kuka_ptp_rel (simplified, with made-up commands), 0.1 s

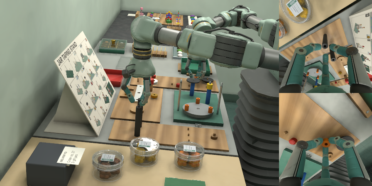R joints 97 80 -103 126 -124 102 13, 352 -392 820, 0 0 -100, -100 -4 0, 19, tips 0 -16 147, 16 9 147, -15 9 147. L joints 103 20 -102 60 -111 109 0, 626 167 925, 0 0 -100, 100 -5 0, 28, tips 0 22 146, 19 -11 146, -19 -11 146. Torso joints 255. Base. Camera 651 1430 1462, -2 -93 -38, -100 0 6

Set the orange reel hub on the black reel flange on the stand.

R: PTP_REL {A1 0.91, A2 -2.52, A3 1.61, A4 0.79, A5 0.91, A6 2.02, A7 4.70}
R: GRIP(3.0)
L: GRIP(27.7)
